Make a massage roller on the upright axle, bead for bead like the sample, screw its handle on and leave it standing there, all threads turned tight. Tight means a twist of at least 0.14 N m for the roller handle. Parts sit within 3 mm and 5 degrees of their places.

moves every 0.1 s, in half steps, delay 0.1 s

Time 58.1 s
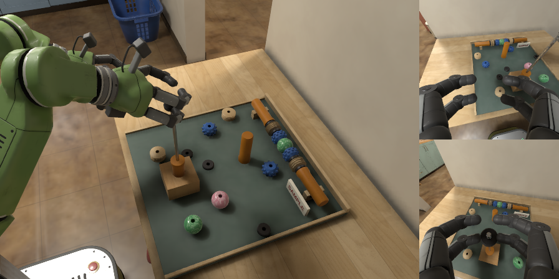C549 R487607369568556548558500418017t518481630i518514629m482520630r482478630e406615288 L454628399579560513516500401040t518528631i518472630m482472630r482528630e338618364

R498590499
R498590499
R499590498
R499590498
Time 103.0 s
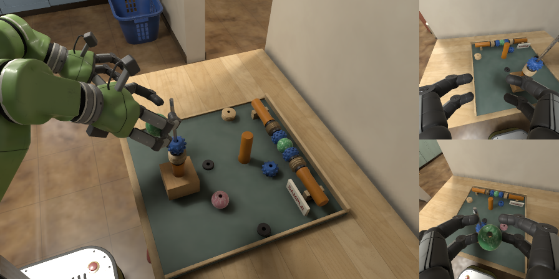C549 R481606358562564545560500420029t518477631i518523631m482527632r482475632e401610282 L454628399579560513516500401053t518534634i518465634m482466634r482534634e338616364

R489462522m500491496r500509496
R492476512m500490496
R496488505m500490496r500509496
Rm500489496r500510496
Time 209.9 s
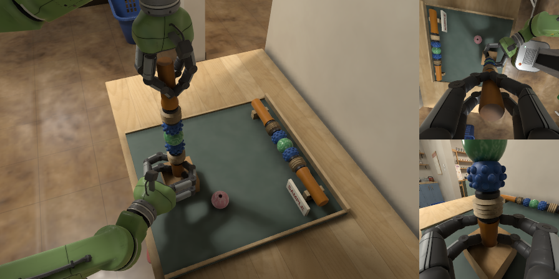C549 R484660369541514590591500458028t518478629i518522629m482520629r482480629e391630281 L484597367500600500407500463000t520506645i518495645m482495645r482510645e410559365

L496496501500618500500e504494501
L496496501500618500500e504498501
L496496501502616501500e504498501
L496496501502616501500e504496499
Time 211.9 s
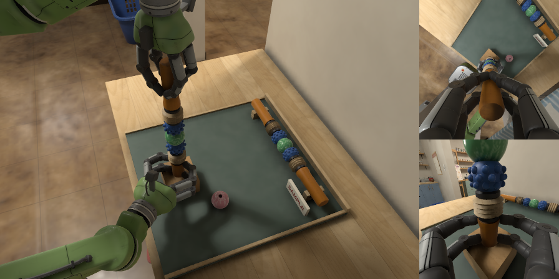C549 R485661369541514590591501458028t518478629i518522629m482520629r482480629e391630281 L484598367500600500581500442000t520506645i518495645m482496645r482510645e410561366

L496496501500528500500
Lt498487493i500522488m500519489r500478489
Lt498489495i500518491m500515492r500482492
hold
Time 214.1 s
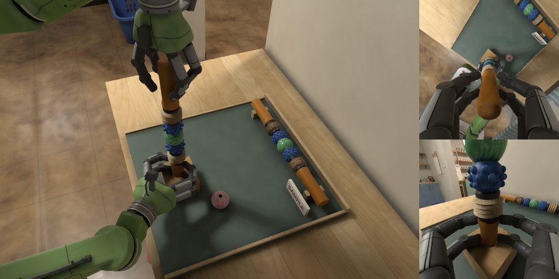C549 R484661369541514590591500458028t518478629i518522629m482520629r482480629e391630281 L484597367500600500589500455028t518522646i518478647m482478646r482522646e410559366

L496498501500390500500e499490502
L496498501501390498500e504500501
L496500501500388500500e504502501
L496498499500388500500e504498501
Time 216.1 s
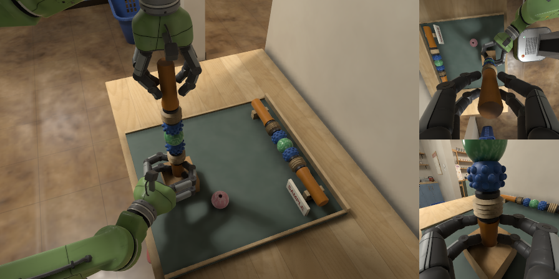C549 R484661369541514590591500458028t518478629i518522629m482520629r482480629e391630281 L484597367500600500403500476028t518522646i518478647m482479646r482522646e409556365

L496498501498388499500e504500501
L496500501498388499500e504502501
Rt500508496i500487494m500490495r500513493 L496498499501386498500e504500501
L496498499501392498500e502498501
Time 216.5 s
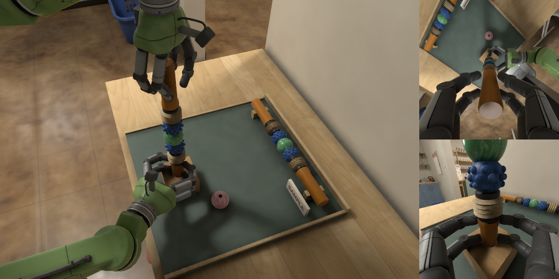C549 R484661369541514590591500458028t518478629i518522629m482520629r482480629e391630281 L484597367500600500457500410028t518522646i518478647m482479646r482522646e409556366

L496498499500416500500
L496498501500446500500
L496498501500474500500
L494500500500490500500
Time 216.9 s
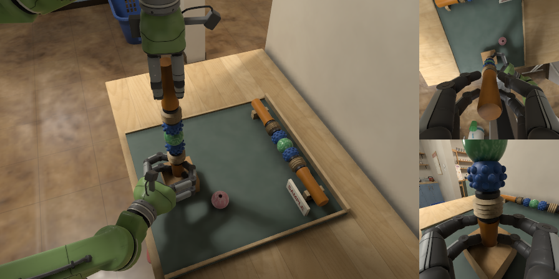C549 R484661369541514590591500458028t518478629i518522629m482520629r482480629e391630281 L484597367500600500516500401028t518522646i518478647m482479646r482522646e408554366

L496498501
hold
Lt500498500i500503500m500502500r500498500
Lt500495500i500505500m500504500r500495500
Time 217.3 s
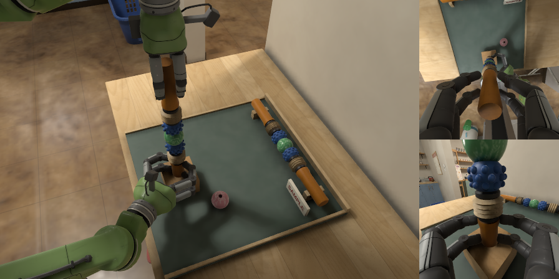C549 R484661369541514590591500458028t518478629i518522629m482520629r482480629e391630281 L484597367500600500520500402028t518522646i518478647m482479646r482522646e408554366

L496498499500502500500i500505500m500504500
Lt500496500i500505500m500505500r500495500
L496498499501502498500t500496500i500505500m500505500r500495500
Lt500496500i500505500r500495500
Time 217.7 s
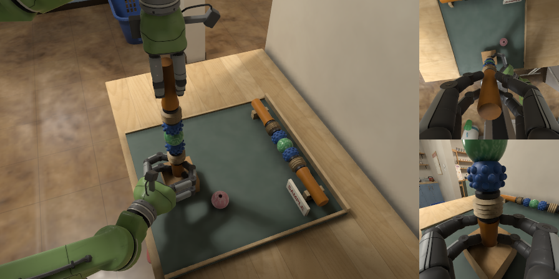C549 R484661369541514590591500458028t518478629i518522629m482520629r482480629e391630281 L484597367500600500519500402017t518517646i518484647m482483646r482516646e408554366

L496500501500502500500t500496500i500505500m500505500r500495500
L496498501t500496500i500505500m500505500r500495500
L496498501500502500500t500496500i500505500m500505500r500498500
L496498501500504500500t500495500i500506500m500501500r500501500
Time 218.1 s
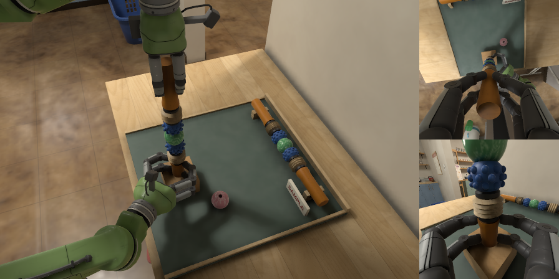C549 R484661369541514590591500458028t518478629i518522629m482520629r482480629e391630281 L484597367500600500518500402007t518512647i518489647m482488647r482512647e408554366

L496498501500510500500t500501500i500506500
L496498501500526500500t500496498i500506497m500507497r500492497
L496500499500544500500t500490495i500515492m500517493r500481492
L496498499500574500500t500485493i500519489m500520490r500476489e508522500
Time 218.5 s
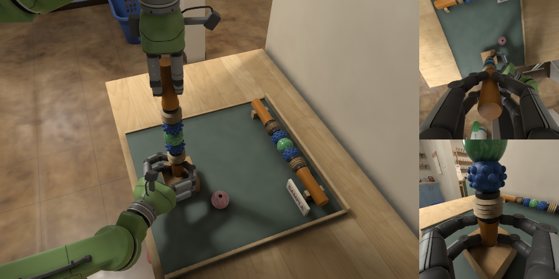C549 R484661369541514590591500458028t518478629i518522629m482520629r482480629e391630281 L484597367500600500510500400003t518511647i518492648m482489647r482513647e408554366

L496498499500602500500t500487494m500518491
L496498501500616500500t499488494i500519489m500519490
L496496501500618500500t499487493i500522488m500521489r500478488e506504502
L496496501500618500500t499485492i500524486m500523487r500475486
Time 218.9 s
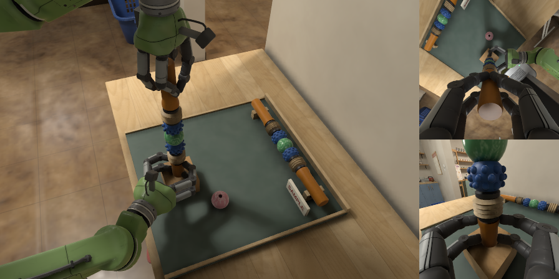C549 R484661369541514590591500458028t518478629i518522629m482520629r482480629e391631281 L484598367500600500440500420000t519507645i518494646m482494645r482509646e410559365

L496496501500618500500t499484492i500525486m500523487r500474486e504498501
L494496500500618500500e502496501
L494496500500618500500i500525485
L496496499500618500500e506502502
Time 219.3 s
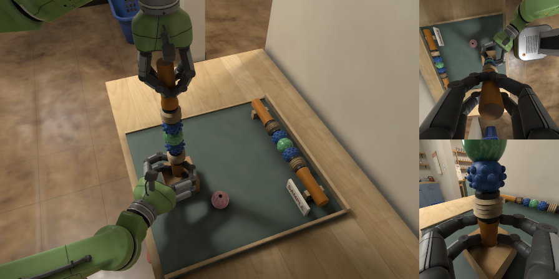C549 R484660369541514590591500458028t518478629i518522629m482520629r482480629e391630281 L484598367500600500402500480000t520505645i518494646m482495645r482508646e409559366

L496496501500618500500m500523487e506496502
L496496501500620500500e504494501
L496496501500620500500e504496501
L496496499502618501500i500526485e504498499
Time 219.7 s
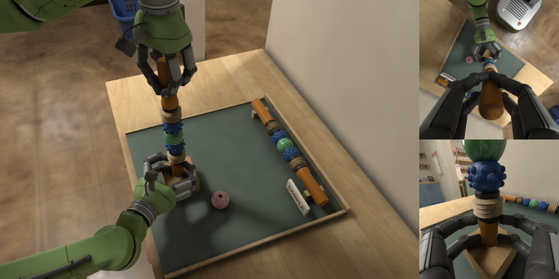C549 R484661369541514590591500458028t518478629i518522629m482520629r482480629e391630281 L484598367500600500426500567000t520505645i518494646m482495645r482508646e409559366

L496496499502618501500r500474485e504498499
L494496498500618500500e504496501
L496496501499620502500e503496503
L496496501499618502500e504498501
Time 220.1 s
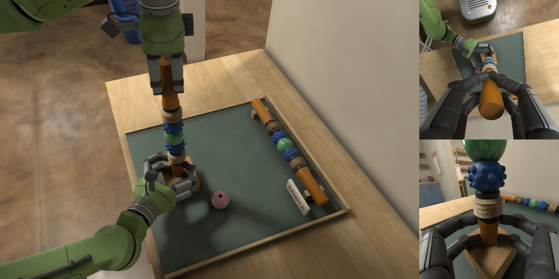C549 R485661369541514590591500458028t518478629i518522629m482520629r482480629e391630281 L484598367500600500500500600000t520505645i518494646m482495645r482509646e409559365

L496496501500618500500e504498501
L494496500500618500500t498485492e502498501
L494496500502620501500e504500501
L496496501502620501500e504500499
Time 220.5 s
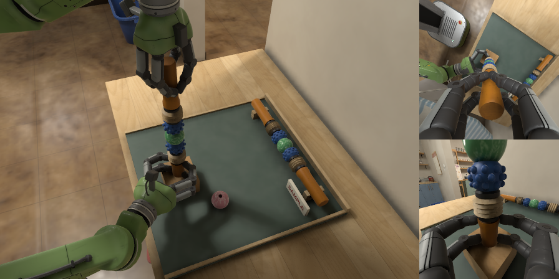C549 R485661369541514590591500458028t518478629i518522629m482520629r482480629e391630281 L483598367500600500574500567000t520505645i518494646m482495645r482508646e410559366

L496496499500618500500e504498501
L496496501500618500500e504498501
L496496501500618500500e504500501
L496496501502618501500
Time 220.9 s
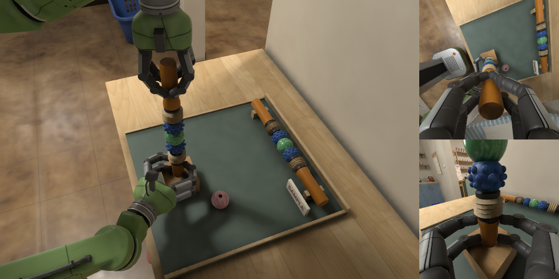C549 R485661369541514590591501458028t518478629i518522629m482520629r482480629e391630281 L484598367500600500600500490000t520505645i518494646m482495645r482508646e410559366

L496496499502612501500
L496496499500588500500
L496496501500556500500
L496496501501528498500
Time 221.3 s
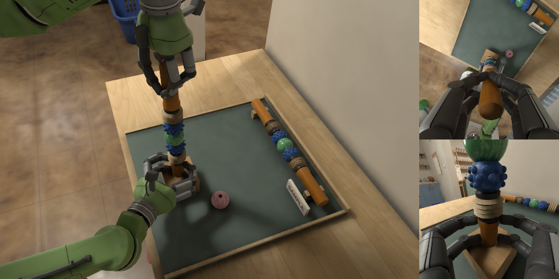C549 R485661369541514590591501458028t518478629i518522629m482520629r482480629e391630281 L484598367500600500574500432000t520505645i518494646m482495645r482508646e411561365

hold
L494496500
hold
hold
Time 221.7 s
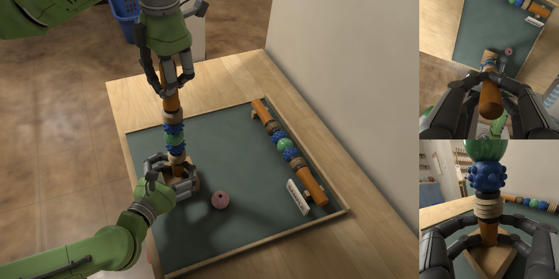C549 R485661369541514590591501458028t518478629i518522629m482520629r482480629e391630281 L484598367500600500565500424000t520505645i518494646m482495645r482508646e411562366

Li500525485r500474486
Lt499493496i500517491m500514492r500482491
Lt499506500i500499498m500497499r500499498
L496496499500498500500t499515502i500486501m500485502r500512501
Lt499516502i500484501m500483502r500514501
L496496501500496500500t498515502i500483501m500482502r500515501
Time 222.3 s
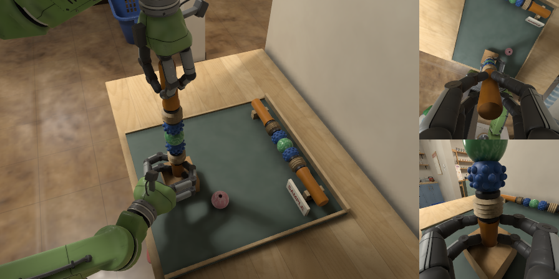C549 R484661369541514590591500458028t518478629i518522629m482520629r482480629e391630281 L484598367500600500565500424003t520510645i518491645m482492645r482510645e411562366

L494498500500488500500t499506501i500491501m500490501r500507501
L496498501500472500500t499500500i500498500m500498500r500501500
L496500499500440500500m500502500
L496500499501408498500i500502500
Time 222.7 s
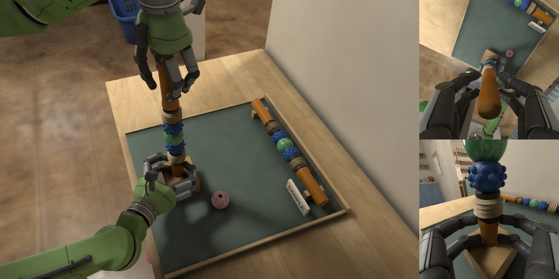C549 R484661369541514590591500458028t518478629i518522629m482520629r482480629e391630281 L484597367500600500572500431031t518523647i518476647m482476647r482523647e411561366

L494498498501392498500
L494498500500390500500i500501500
L496498501500390500500e499482502
L498498501500390500500e501494502
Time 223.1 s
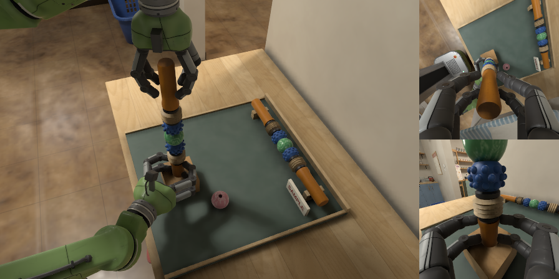C549 R484661369541514590591500458028t518478629i518522629m482520629r482480629e391630281 L483598367500600500600500503028t518522647i518478647m482478647r482522647e409557365

L496498499501388498500e502500501
L496498501501388498500e502500501
L496500501500390500500e504502501
L496498501498390499500e506500502
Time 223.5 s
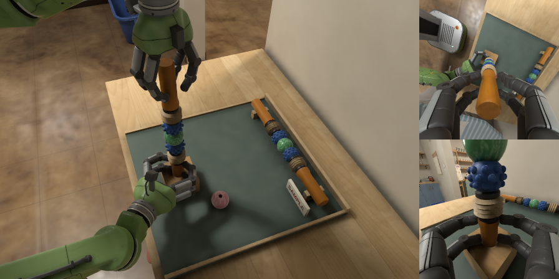C549 R484661369541514590591500458028t518478629i518522629m482520629r482480629e391630281 L483598367500600501569499573028t518522647i518478647m482478647r482522647e409557365

L496498499498388499500e504500501
L496498499500388500500e504500501
L496498501500388500500e504500501
L496498501501388498500e502498501
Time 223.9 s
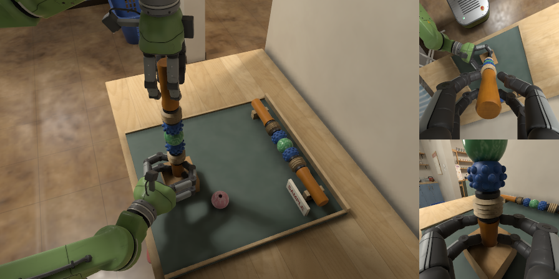C549 R484661369541514590591500458028t518478629i518522629m482520629r482480629e391630281 L484598367500600500507500600028t518522647i518478647m482478647r482522647e409557366

L496498501501388498500e502500501
L496498499500390500500e504500501
Ri500487496 L496498499500390500500e504500501
L496498499500390500500e502500501
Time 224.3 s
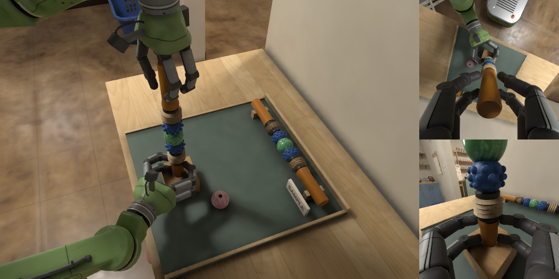C549 R484661369541514590591500458028t518478629i518522629m482520629r482480629e391630281 L484598367500600501435500576028t518522647i518478647m482478647r482522647e409557365

L496498501501388498500e502500501
L496498501499388498500e501502502
L496498501498388499500e501502502
L496498501500390500500e504500501
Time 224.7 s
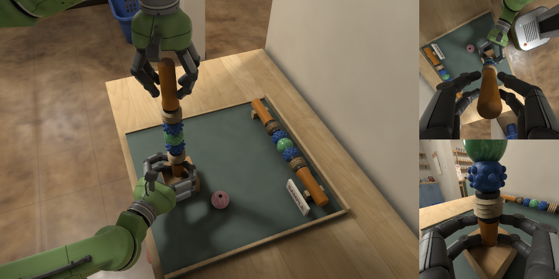C549 R484661369541514590591500458028t518478629i518522630m482520629r482480629e391630281 L484598367500600501400500507028t518522647i518478647m482478647r482522647e409557365

L496498499500388500500e504500501
L494500498501388498500e502502501
Rt500508495i500486494 L496498501501388498500e502500501
L496498501500390500500e502498501
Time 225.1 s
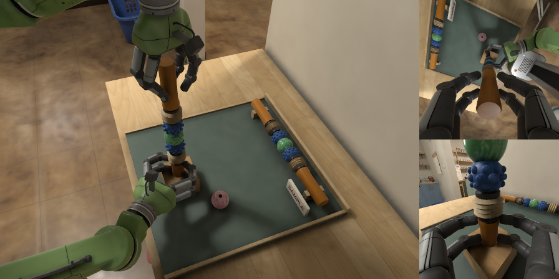C549 R484661369541514590591500458028t518478629i518522630m482520629r482480629e391630281 L484598367500600500424500435028t518522647i518478647m482478647r482522647e409557365

L496498501500390500500e504498501
L496498499500394500500
L496498499501416498500e500492500
L496496501501444498500
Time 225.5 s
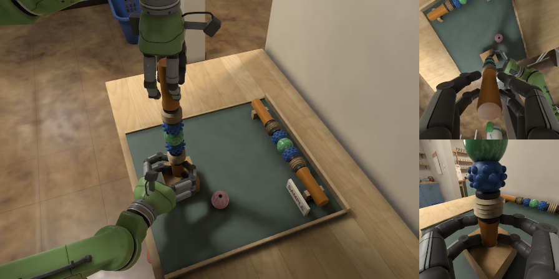C549 R484661369541514590591500458028t518478629i518522630m482520629r482480629e391630281 L484597367500600500499500400028t518522647i518478647m482478647r482522647e409555366

L494500500500472500500e504504501
L496498501
hold
hold
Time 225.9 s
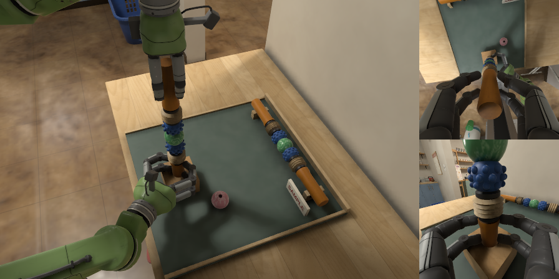C549 R484661369541514590591500458028t518478629i518522630m482520629r482480629e391630281 L483598367500600500517500402028t518522647i518478647m482478647r482522647e409555366

hold
hold
hold
L496500499
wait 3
Rt500510495i500482491m500485493r500517491 Lt500495500i500505500m500505500r500495500
Rt500511495i500480490m500484492r500518490
